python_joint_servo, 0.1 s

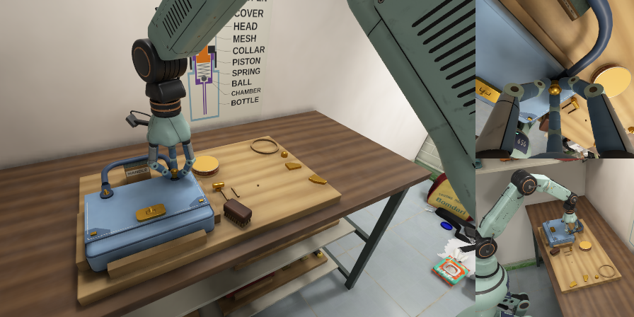R joints -20 30 89 -4 51 96, 492 189 107, 0 0 -100, 29 -96 0, 15, tips 0 -15 146, 13 8 146, -14 8 146. Torso joints 201. Base. Camera 12 278 462, 73 -40 -56, -45 -89 4
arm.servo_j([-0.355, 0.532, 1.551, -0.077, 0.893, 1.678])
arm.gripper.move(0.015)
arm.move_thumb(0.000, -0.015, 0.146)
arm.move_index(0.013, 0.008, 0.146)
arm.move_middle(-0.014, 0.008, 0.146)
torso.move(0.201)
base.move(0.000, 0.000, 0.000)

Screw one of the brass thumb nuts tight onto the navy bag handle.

arm.servo_j([-0.354, 0.530, 1.558, -0.075, 0.886, 2.191])
arm.gripper.move(0.000)
arm.move_thumb(0.000, 0.002, 0.138)
arm.move_index(-0.007, -0.003, 0.133)
arm.move_middle(0.006, -0.004, 0.133)
